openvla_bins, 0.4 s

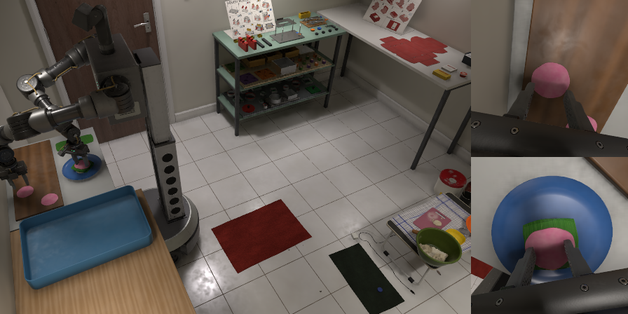R -799 32 1945, -1 74 67, -97 -18 19, 47. L -1027 132 1791, -1 74 68, 90 -29 33, 47. Base. Camera 1376, 1 -74 -67

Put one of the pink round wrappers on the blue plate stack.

122 98 128 128 119 120 85 128 128 128 128 128 128 110 128 128 128
